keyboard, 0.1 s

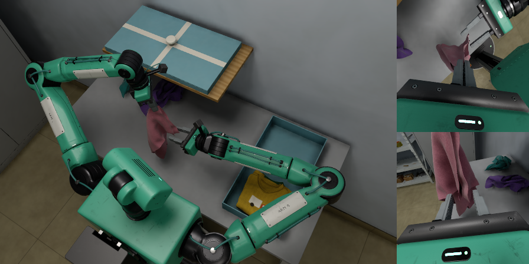R -179 1170 676, -80 34 49, 52 1 85, 41. L -238 1029 709, 22 97 -13, 11 -16 -98, 2. Base. Camera 1452, -7 86 50, 100 8 0

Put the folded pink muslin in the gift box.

R> w1 e3 x2 L> x2
